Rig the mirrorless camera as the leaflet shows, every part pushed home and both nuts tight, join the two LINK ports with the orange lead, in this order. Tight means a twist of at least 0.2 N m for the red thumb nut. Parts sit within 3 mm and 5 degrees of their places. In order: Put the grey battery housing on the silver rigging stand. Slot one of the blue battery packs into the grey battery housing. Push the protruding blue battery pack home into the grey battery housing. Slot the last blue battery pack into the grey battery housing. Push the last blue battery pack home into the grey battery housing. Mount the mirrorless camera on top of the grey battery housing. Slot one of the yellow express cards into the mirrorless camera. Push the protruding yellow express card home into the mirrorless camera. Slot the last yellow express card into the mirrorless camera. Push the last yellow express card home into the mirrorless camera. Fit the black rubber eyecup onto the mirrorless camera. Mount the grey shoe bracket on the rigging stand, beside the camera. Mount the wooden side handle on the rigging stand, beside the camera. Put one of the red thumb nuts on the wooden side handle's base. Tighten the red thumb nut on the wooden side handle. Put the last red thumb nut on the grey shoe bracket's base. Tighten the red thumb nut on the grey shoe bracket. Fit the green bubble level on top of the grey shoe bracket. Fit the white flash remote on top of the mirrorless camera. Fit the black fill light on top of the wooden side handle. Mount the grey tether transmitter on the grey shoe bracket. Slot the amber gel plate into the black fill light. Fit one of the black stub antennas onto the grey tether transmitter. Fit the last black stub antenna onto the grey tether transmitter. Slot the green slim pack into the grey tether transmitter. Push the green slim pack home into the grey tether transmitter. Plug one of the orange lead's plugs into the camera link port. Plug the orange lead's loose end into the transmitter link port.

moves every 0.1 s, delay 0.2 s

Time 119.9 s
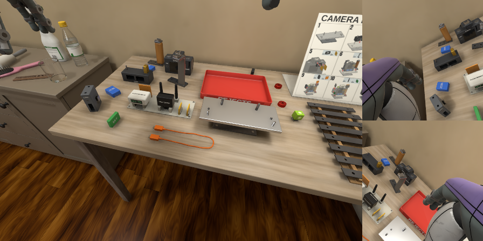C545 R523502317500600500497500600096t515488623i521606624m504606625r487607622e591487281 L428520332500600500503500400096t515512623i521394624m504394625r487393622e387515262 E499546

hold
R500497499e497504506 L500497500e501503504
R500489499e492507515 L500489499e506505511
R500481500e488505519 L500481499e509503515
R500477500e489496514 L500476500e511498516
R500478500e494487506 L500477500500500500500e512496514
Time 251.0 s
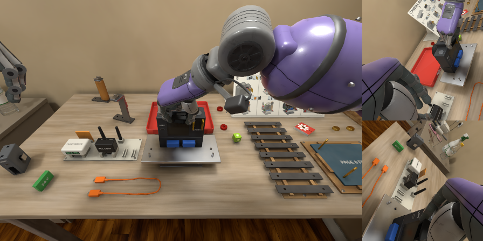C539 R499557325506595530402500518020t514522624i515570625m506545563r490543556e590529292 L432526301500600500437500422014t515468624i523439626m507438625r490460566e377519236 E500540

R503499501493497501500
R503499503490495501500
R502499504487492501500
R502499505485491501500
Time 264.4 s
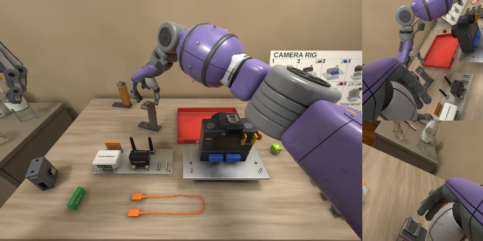C539 R471569364500600501406500534050t515514624i523579625m506579625r490540566e542530303 L432527301500600500437500422014t515468624i523439626m507438625r490460566e377519236 E500540

R500504500
hold
R500500500
hold
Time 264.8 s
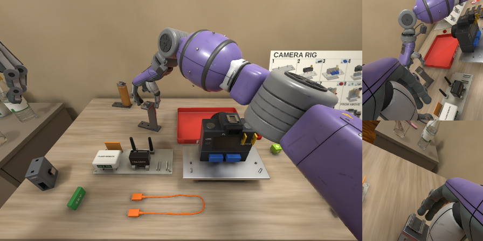C539 R471571364500600501406500534050t515514624i523579625m506579625r490540566e542531303 L432527301500600500437500422014t515468624i523439626m507438625r490460566e377519236 E500540

Rt500503500i500498500m500498500
Rt500506500i500495500m500495500
hold
Rt500505500i500495500m500495500
Rt500504500i500495500m500496500
Rt500504500i500495500m500496500
Rt500504500i500495500m500496500
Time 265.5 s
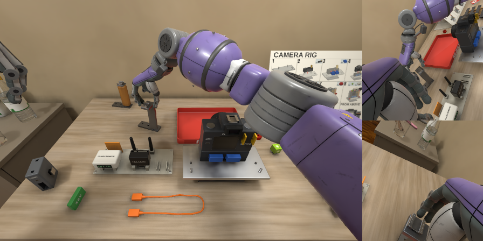C539 R471571364500600501406500534038t515520624i523574625m506573625r490540566e542531303 L432527301500600500437500422014t515468624i523439626m507438625r490460566e377519236 E500540

Rt500504500i500495500m500496500
Rt500504500i500495500m500496500
Rt500499500i500500499m500498500
Rt501510498i500496499m500497499r500500499
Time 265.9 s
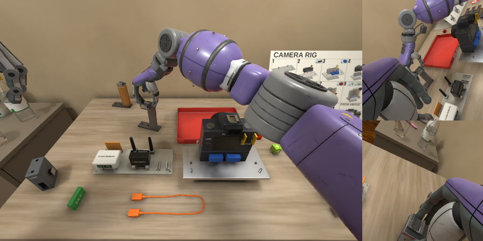C539 R471571364500600501406500534030t515524625i524568626m506569625r490540566e542531303 L432527301500600500437500422014t515468624i523439626m507438625r490460566e377519236 E500540

Rt502521494i499491497m500492497r500500497
Rt503530490i498486496m499488495
Rt502528490i498486496r500500497
Ri498485496m499487495r500500497
Rr500500497
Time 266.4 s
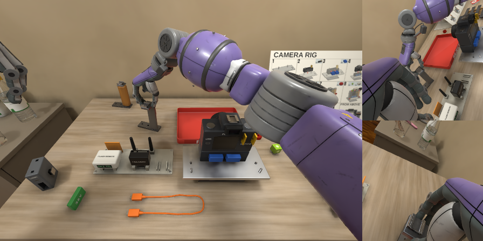C539 R471571364500600501406500534026t515526624i523568625m506568625r490540563e542531303 L432527301500600500437500422014t515468624i523439626m507438625r490460566e377519236 E500540

Rt503527491r500500497
R500499500
R500494500r500501497
R500486500
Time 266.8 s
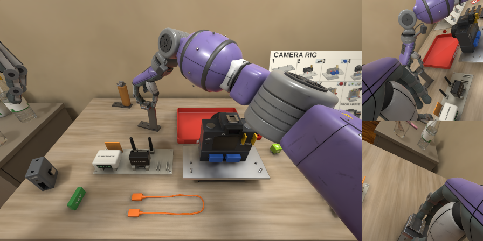C539 R471571364500600501406500534026t515526624i523567625m506568625r490540559e542531303 L432527301500600500437500422014t515468624i523439626m507438625r490460566e377519236 E500540

R503477496500494500500
R508471491500487500500r500501499
R515471486500480500500
R519474483500475500500
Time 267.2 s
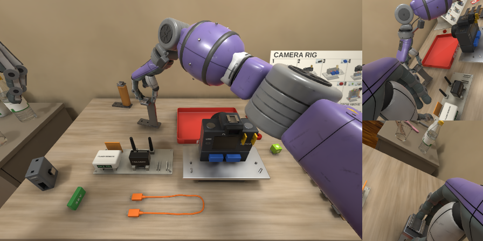C539 R473563363500600501404500526026t515526624i523567625m506568625r490541557e542527303 L432527301500600500437500422014t515468624i523439626m507438625r490460566e377519236 E500540

R520477481500472500500r500501499
R520478480500471500500
R521479480499470500500e497484498
R521480480499470500500e494482498
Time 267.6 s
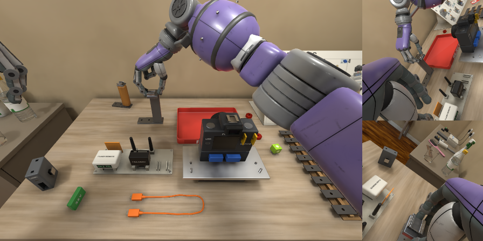C539 R480553355500600501401500489026t515526624i523567625m506568625r490543556e544523303 L432527301500600500437500422014t515468624i523439626m507438625r490460566e377519236 E500540

R521482480499471499500
R521484479500471499500
R522488479500470499500
R522490479500470500500
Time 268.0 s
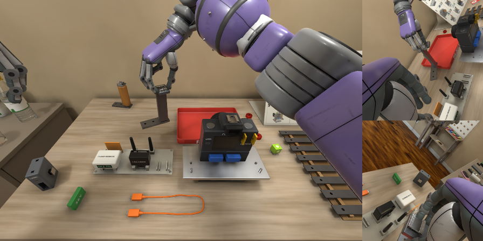C539 R489545347499600501414500450026t515526624i523567625m506568625r490543556e543518302 L432527301500600500437500422014t515468624i523439626m507438625r490460566e377519236 E500540

R521493478499471500500e506493499 Le500501500
R522495478500471499500e513486498 Le500500500
R523498478500470499500e517480497
R523500478499471499500e517476495
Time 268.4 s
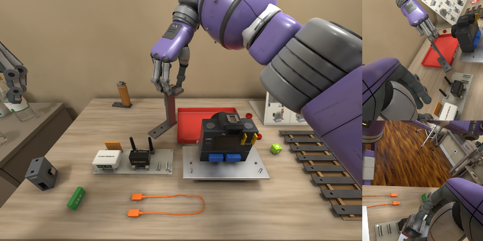C539 R498542339499600501442500419026t515526624i523567625m506568625r490543556e546514302 L432526301500600500437500422014t515468624i523439626m507438625r490460566e377519236 E500540

R523502477499471499500e519475493
R523504479499472500500e518477492
R523509481499474500500e518484494
R521515484499479500500e519496497
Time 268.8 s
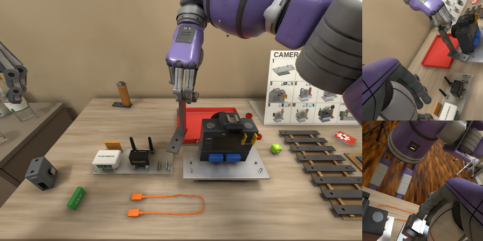C539 R507542330499600501479501402026t515526624i523567625m506568625r490543556e554504299 L432526301500600500437500422014t515468624i523439626m507438625r490460566e377519236 E500540

R515516490499487500500e515503499
R508514496
R503508500
hold
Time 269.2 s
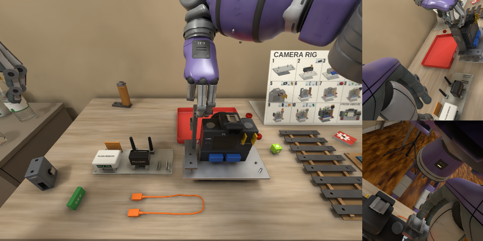C539 R514548325499600500500500400026t515526624i523567625m506568625r490543556e560504299 L432526301500600500437500422014t515468624i523439626m507438625r490460566e377519236 E500540

R500500500
hold
hold
hold
R499500499500500501500
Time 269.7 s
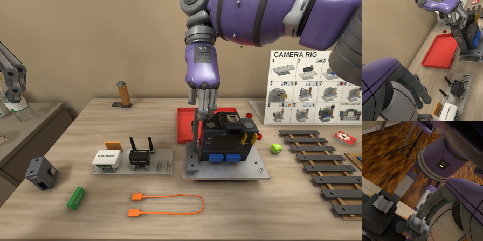C539 R514549325499600499500499400026t515526624i523567625m506568625r490543556e560504299 L432526301500600500437500422014t515468624i523439626m507438625r490460566e377519236 E500540

R499501499
R500502499
R500503500
R500503500
R500503500
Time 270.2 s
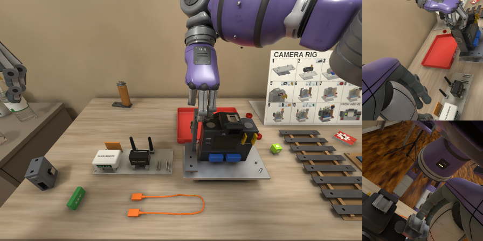C539 R514550325498600499500499400026t515526624i523567625m506568625r490543556e561505299 L432526301500600500437500422014t515468624i523439626m507438625r490460566e377519236 E500540

R500503500
hold
hold
hold
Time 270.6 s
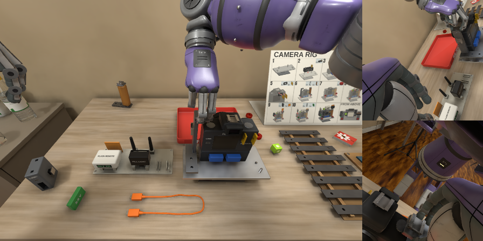C539 R514551325498600499500499400026t515526624i523567625m506568625r490543556e561505299 L432526301500600500437500422014t515468624i523439626m507438625r490460566e377519236 E500540

R500500500
R500501500
R500503500
R501503500
R501503500
